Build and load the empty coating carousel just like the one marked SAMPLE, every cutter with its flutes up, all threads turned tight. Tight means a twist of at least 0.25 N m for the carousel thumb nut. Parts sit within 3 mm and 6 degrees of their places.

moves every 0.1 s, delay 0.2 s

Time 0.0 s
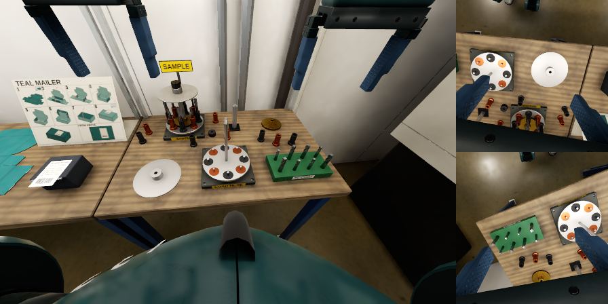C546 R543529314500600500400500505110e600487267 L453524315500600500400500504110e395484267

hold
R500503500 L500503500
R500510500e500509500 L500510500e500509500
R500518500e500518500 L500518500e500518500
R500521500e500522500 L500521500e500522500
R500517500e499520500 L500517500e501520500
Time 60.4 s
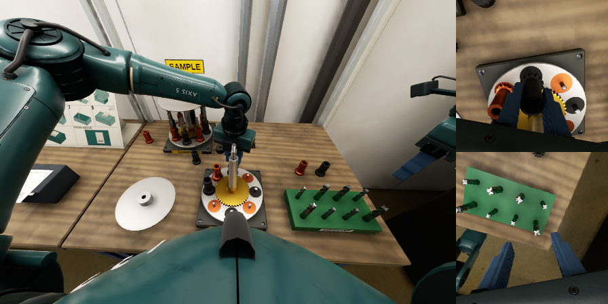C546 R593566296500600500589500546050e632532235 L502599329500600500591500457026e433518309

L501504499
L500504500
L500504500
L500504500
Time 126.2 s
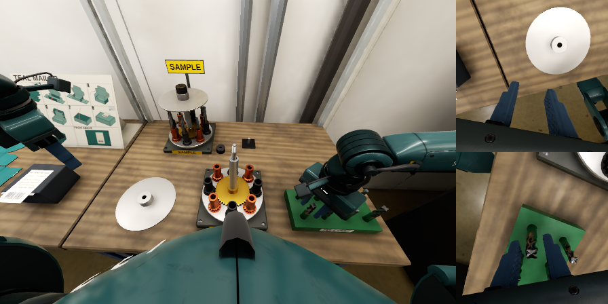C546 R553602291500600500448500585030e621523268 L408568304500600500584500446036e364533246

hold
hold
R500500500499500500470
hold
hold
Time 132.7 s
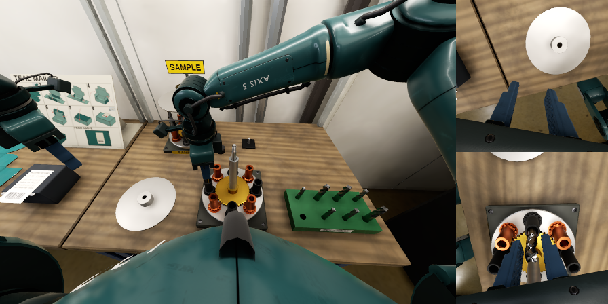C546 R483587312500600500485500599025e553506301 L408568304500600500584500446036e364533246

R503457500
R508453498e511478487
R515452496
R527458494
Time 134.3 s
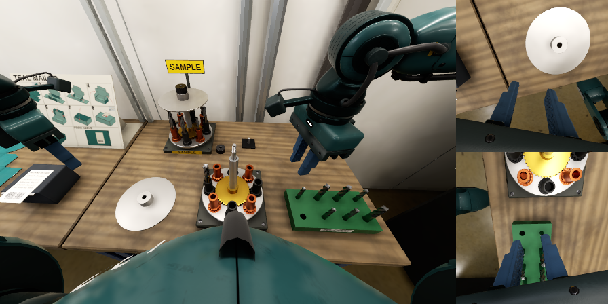C546 R542568298499600500485500599025e614507269 L408568304500600500584500446036e364533246

R548520490
R547521490
R547524490
R543527492
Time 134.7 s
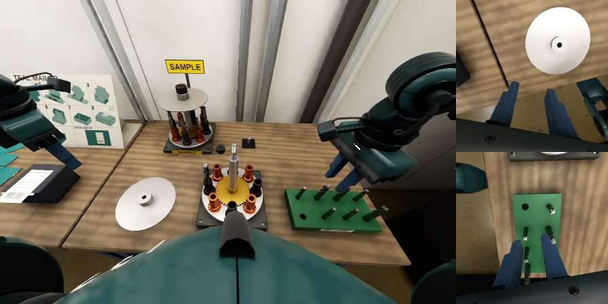C546 R564577294499600500485500599025e628523250 L408568304500600500584500446036e364533246

R538531493
R527530495
R515525497
R506516499
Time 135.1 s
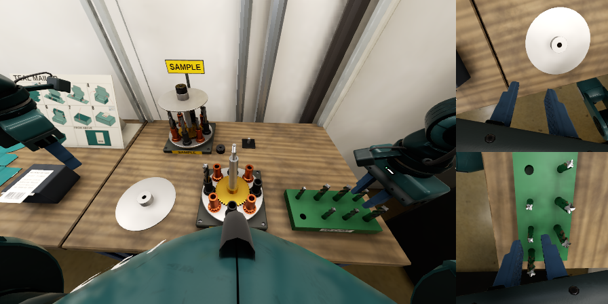C546 R581590290499600499485500599025e632537233 L408568304500600500584500446036e364533246

R502507500
hold
hold
R499509501
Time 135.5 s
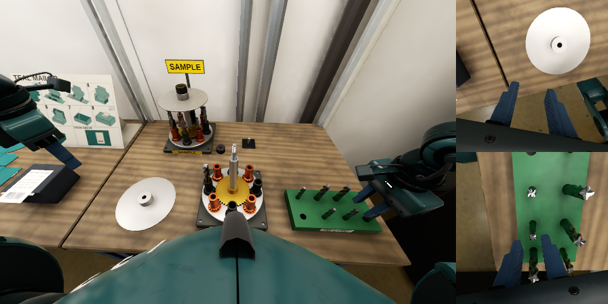C546 R584596289500600499485500599025e632538232 L408568304500600500584500446036e364533246

R498518501
R498520500
R499516500
R500513500501500500500
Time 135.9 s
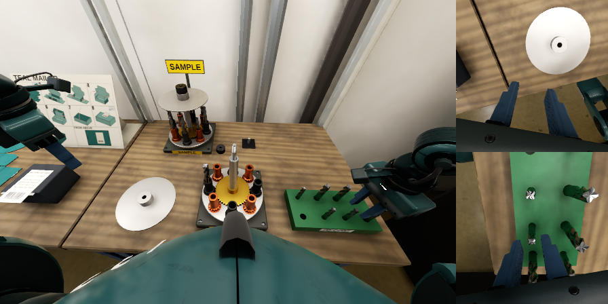C546 R583602289500600499485501599025e632538233 L408568304500600500584500446036e364533246

R500511500
R499506500
R500502500
hold
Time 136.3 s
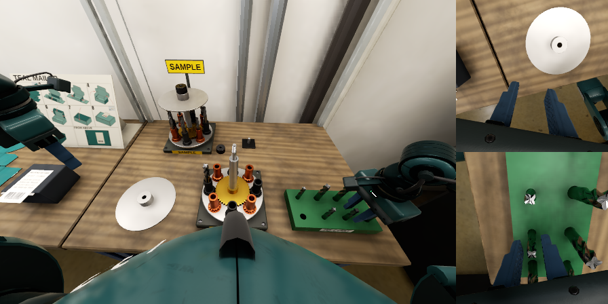C546 R583606289500600500485500599025e632538234 L408568304500600500584500446036e364533246

hold
R500500500500500500474
hold
hold
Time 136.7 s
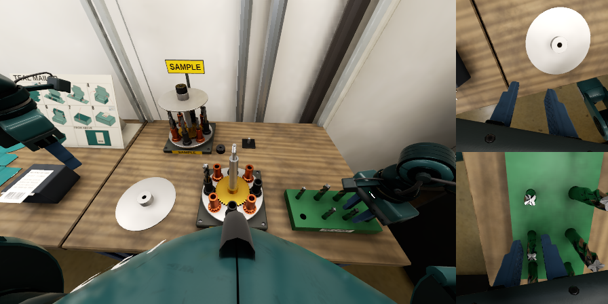C546 R583607289500600500485500599025e632538234 L408568304500600500584500446036e364533246

hold
R500498500
R500488500
R500477500
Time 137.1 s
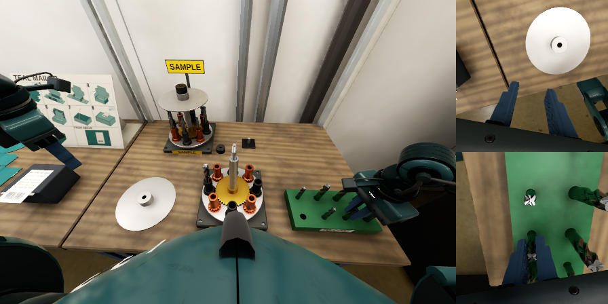C546 R583607289500600500485500599011e632538234 L408568304500600500584500446036e364533246

R499470500
R497466500
R490460501500498500500
R481458502500496500500
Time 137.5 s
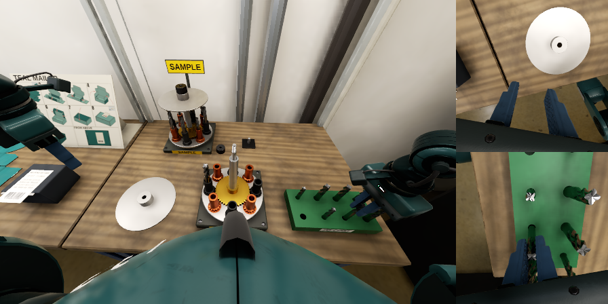C546 R583596289500600500485500599011e632538233 L408568304500600500584500446036e364533246

R470463502499495500500
R461470503499495500500
R455480505500494500500
R451489505500494500500e480466547
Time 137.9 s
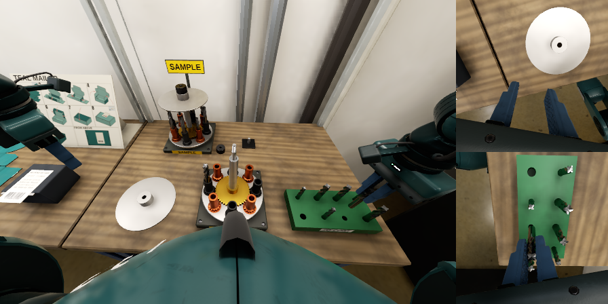C546 R573579290500600500479500598011e630528246 L408568304500600500584500446036e364533246

R449495505500494501500e472466548
R449499505500494501500
R448501505500494501500
R448502505500494501500
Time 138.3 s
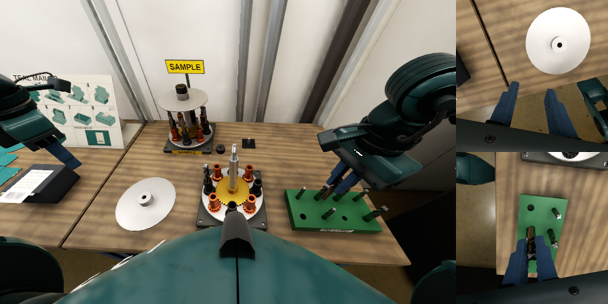C546 R551574292501600500470500595011e618514267 L408568304500600500584500446036e364533246

R448503505500494501500e454484541
R448503506500494501500e452486536
R448502506500494501500e451491532
R448502505500494501500e449495528
